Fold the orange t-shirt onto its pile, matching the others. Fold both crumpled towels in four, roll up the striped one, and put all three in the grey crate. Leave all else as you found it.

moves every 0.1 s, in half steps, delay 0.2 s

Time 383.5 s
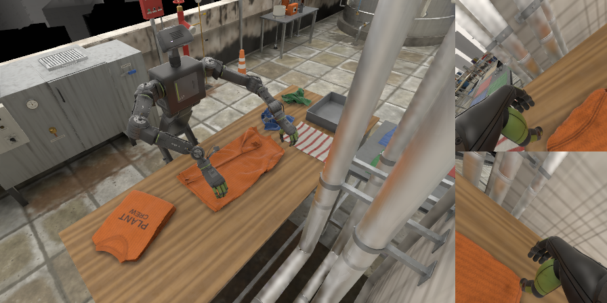C543 R484747448507599493570490429045t515517624i521577626m504577625r487577622l472579609e393671481 L581747535507600493430510570045t515483624i521424626m504423626r487423622l473421609e537701628

R492552497504500504500t500501500i500498500m500499500 L479552499504488504500
R489558497504500504500i500499500 L479556499504486504500
R490554499504500504500 L479556499504486504500
R493544499e521522504 L482544499503488503500
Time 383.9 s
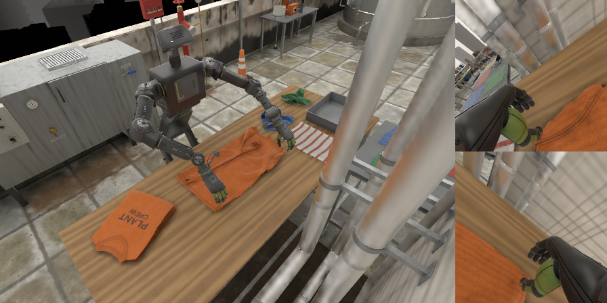C543 R483758447504600496570494429043t515518624i521575626m504576625r487576622l472578609e396677481 L578758534504600497423505564045t515483624i521424626m504423626r487423622l473421609e534706625

R493530499500498503500 L486530500501492501500
R496514501 L493514501
R497502503500500500500
hold
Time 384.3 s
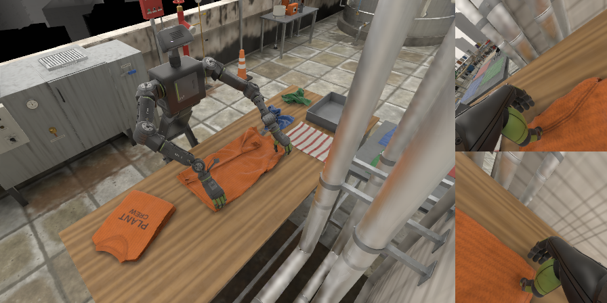C543 R481766447502600498571497430043t515518624i521575626m504576625r487576622l472578609e398679482 L575766533503600498420503559045t515483624i521424626m504423626r487423622l473421609e532709623

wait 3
R499496501 L499496501
L500494503
hold
hold
